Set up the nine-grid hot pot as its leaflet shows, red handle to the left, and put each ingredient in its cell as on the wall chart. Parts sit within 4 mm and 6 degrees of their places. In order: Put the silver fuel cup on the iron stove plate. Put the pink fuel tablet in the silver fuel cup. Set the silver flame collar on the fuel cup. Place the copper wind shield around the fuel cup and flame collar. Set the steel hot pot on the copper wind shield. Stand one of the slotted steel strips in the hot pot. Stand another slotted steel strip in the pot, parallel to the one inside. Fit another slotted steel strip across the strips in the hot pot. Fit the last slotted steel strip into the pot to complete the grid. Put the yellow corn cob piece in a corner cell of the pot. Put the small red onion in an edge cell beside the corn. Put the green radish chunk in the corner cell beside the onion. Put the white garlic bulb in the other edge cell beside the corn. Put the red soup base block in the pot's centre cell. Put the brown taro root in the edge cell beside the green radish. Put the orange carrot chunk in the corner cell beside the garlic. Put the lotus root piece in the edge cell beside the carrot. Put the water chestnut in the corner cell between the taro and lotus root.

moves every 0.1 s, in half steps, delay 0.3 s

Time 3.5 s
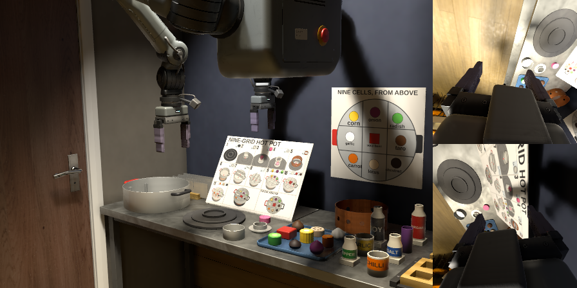C509 R545560711500600500567500575094e597445680 L467561615500600500567500574094e436440569

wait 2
L504502500500498498500
L511504505502494496500
L517506508502492496500
L523508511503488494500
L531510513505484490500e490526501
L536510516505480489500e484534498
L542512519505476487500e484538498
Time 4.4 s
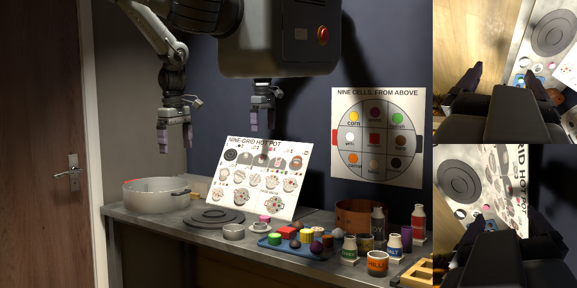C509 R545560711500600500567500575094e597445680 L470562616503600501563497578094e436442569

L548512523506472485500e488542501
L554512524504468482500e484548498
L555510526504464478500e484552496
L557510530505460476500e485556494
L557508530501454476500e487564495
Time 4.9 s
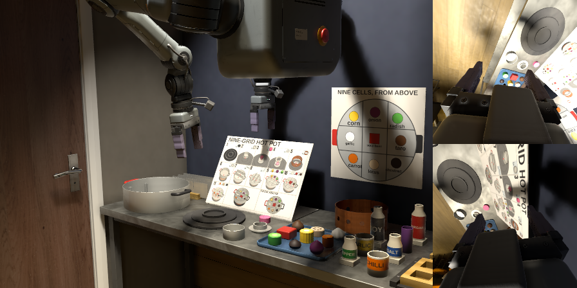C509 R545560711500600500567500575094e597446680 L481565621514599508543487589094e433451569

L559506533499450472500e487568495
L554504536499446470500e489570489
L548502535495442469500e492576485
L546502537492438465500e494580481
L538504538490434463500e497586475
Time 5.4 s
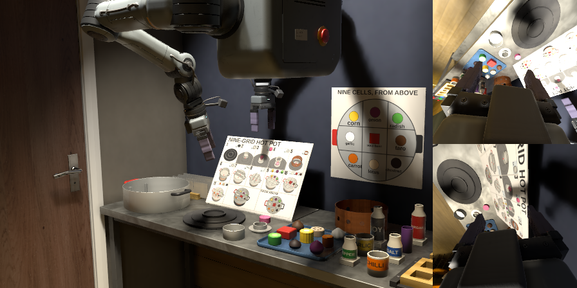C509 R545560711500600500567500575094e597446680 L497567630531593519497481598094e429467568

L528506537486430462500e501590472
L520508536482428460500e504588466
L512510534480426458500e508586463
L505514531477424457500e513588457
L497520526475422455500e519588454
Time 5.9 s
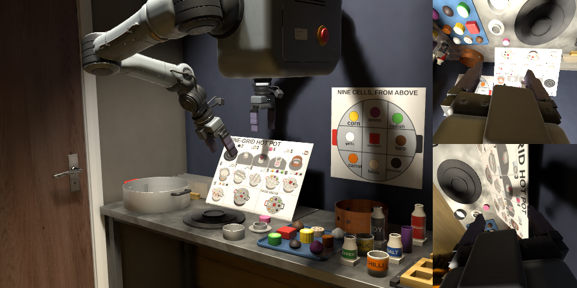C509 R545560711500600500567500575094e597445680 L507569640545583534436503577094e428490563

L490528521471420455500e524586450
L481534512469420452500e528584447
L473540505467420452500e533582441
L476540501467422452500e541578440
L489522505473426451500e550572443
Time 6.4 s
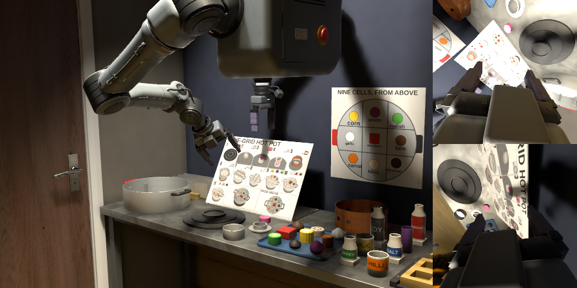C509 R545560711500600500567500575094e597445680 L507574647546573549413549509094e433513552

L506490515482432448500e560568448
L515456526492440447500e569564453
L509434531498444447500e577560458
L489430529500442448500e583554457
L464440518498440447500e585546455
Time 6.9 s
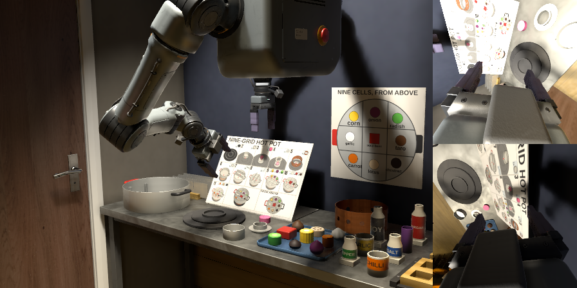C509 R545560711500600500567500575094e597445680 L504578650542566563463575446094e446534536

L443456506493440449500e588540453
L424476492492440449500e588532451
L412494476489438451500e588526449
L404512457487438452500e586518449
L400528441485440454500e586512449
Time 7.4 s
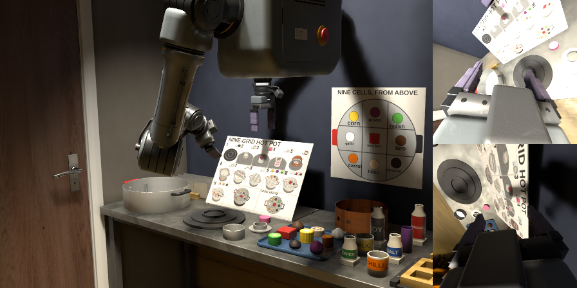C509 R545560711500600500567500575094e597445680 L495562654529550582535574442094e468548524

L402544425482440458500e584506451
L405556411482440460500e582500451
L413564396482442462500e580494452
L420568383480444466500e575488454
L433568374479446470500e571484455
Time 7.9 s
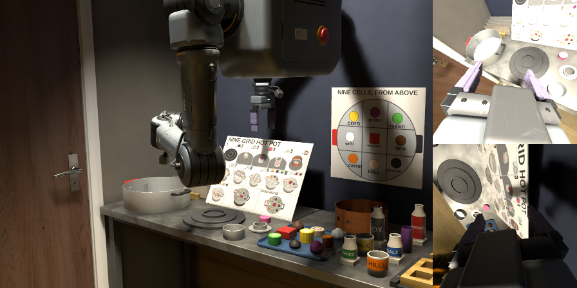C509 R545560711500600500567500575094e597446680 L468570638503555584588538472094e492553510

L444568367479448472500e567480457
L455566362479450474500e562478463
L463560361478452478500e558476464
L475552362478456480500e554474468
L483546365480460482500e547474471
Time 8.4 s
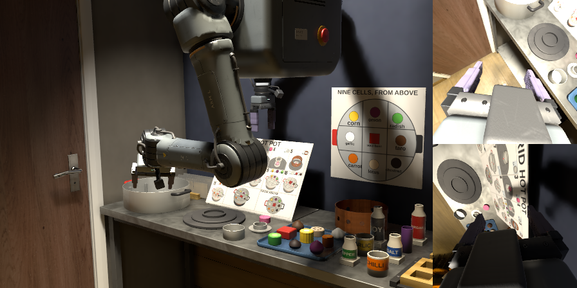C509 R545560711500600500567500575094e597446680 L449588603483572567598507518094e512549498

L490538374482464484500e543474473
L495532383481466488500e537474476
L500524393483470490500
L502518406485474490500
L503514418487478493500
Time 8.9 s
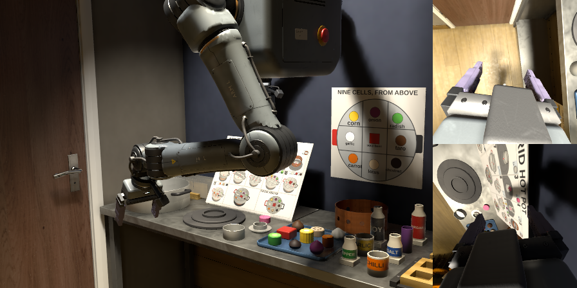C509 R545560711500600500567500575094e597446680 L444601569476586546586497552094e527542489

L503510432489482495500
L504508444490486495500
L502504460494490497500
L503502476496494500500
L501500488
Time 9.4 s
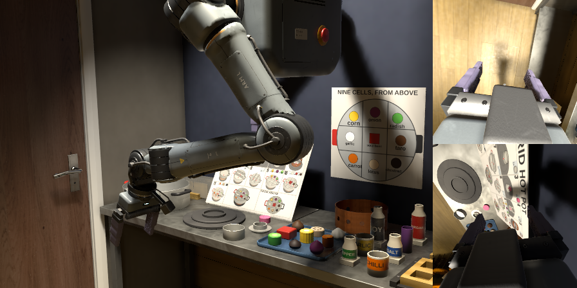C509 R545560711500600500567500575094e597445680 L445606542474593526569499572094e534536484

hold
hold
hold
B501502497
B504506488
B509512477
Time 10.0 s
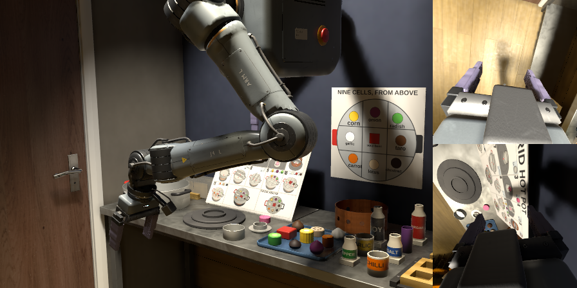C509 R545560711500600500567500575094e597445680 L446606538474594523567500574094e536534483

B513519465
B517525454
B521529445
B525532438
B527535432
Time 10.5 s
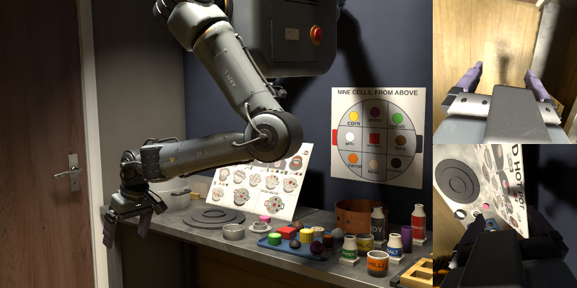C509 R550559709500600500571500570094e599445675 L439606543476594524571500570094e526534482

B529538427
L500500500 B530539424
B530539423
B530539425
B529537428
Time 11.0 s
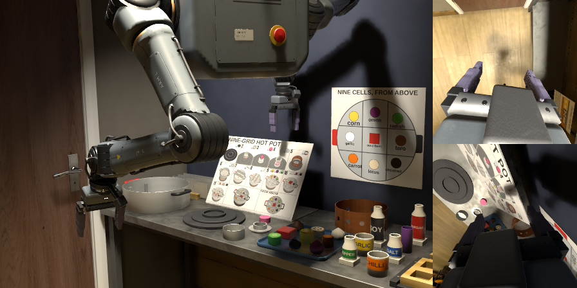C509 R566560699500600500586500551094e605445654 L418606564482594529586500551094e487534484

B527535432
B524532438
B520528446
B517523455
B513518465
